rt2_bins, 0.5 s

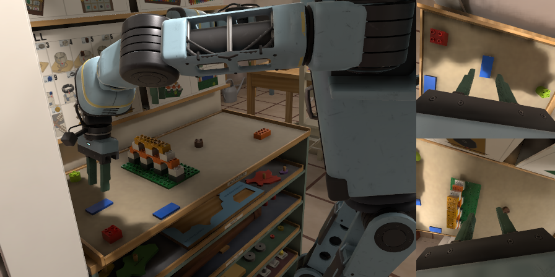R 552 -177 1010, 0 0 -100, 0 -100 0, 47. L 591 154 881, 7 15 -99, 89 -45 -1, 47. Base. Camera 106 815 1305, 26 -89 -38, -96 -26 -5

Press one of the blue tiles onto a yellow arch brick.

0 128 128 128 128 128 128 147 131 127 125 129 128 135 147 128 128 128
